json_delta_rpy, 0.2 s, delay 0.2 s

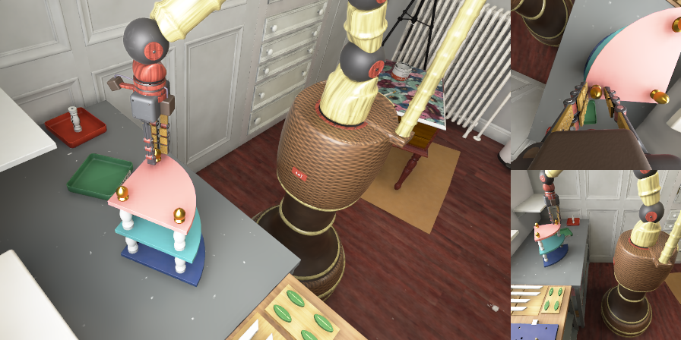R 639 -177 1031, 0 0 -100, 86 51 0, 34. Base. Camera 997 371 1628, -59 -41 -70, -67 73 14

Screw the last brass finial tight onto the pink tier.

{"arm": {"grip": 0.18}}
